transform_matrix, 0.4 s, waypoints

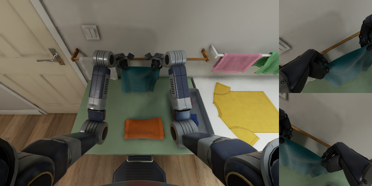R 624 -86 1079, 14 21 -97, 99 0 15, 1, tips 16 38 124, 22 54 125, 4 54 125, -12 52 120, -28 50 109. L 624 84 1078, 14 -21 -97, -99 0 -15, 1, tips 15 -40 123, 22 -58 125, 3 -55 125, -12 -55 120, -27 -53 109. Base. Head 0 55. Camera 107 0 1559, 57 0 -82, 0 -100 0
right matrix: -0.027 0.989 0.145 0.624 0.977 -0.005 0.213 -0.086 0.211 0.147 -0.966 1.079; gripper: 0.001; thumb: 0.016 0.038 0.124; index: 0.022 0.054 0.125; middle: 0.004 0.054 0.125; ring: -0.012 0.052 0.120; little: -0.028 0.050 0.109
left matrix: -0.034 -0.989 0.141 0.624 -0.977 0.003 -0.213 0.084 0.210 -0.145 -0.967 1.078; gripper: 0.001; thumb: 0.015 -0.040 0.123; index: 0.022 -0.058 0.125; middle: 0.003 -0.055 0.125; ring: -0.012 -0.055 0.120; little: -0.027 -0.053 0.109
base: 0.000 0.000 0.000
head: 0.000 0.961

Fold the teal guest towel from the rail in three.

right matrix: -0.020 0.993 0.114 0.597 0.977 -0.005 0.212 -0.085 0.211 0.116 -0.971 1.067; gripper: 0.000; thumb: 0.018 0.059 0.114; index: 0.020 0.041 0.120; middle: 0.004 0.048 0.122
left matrix: -0.027 -0.993 0.111 0.597 -0.977 0.002 -0.213 0.084 0.211 -0.114 -0.971 1.068; gripper: 0.000; thumb: 0.018 -0.059 0.115; index: 0.020 -0.045 0.120; middle: 0.004 -0.051 0.122; ring: -0.012 -0.056 0.121
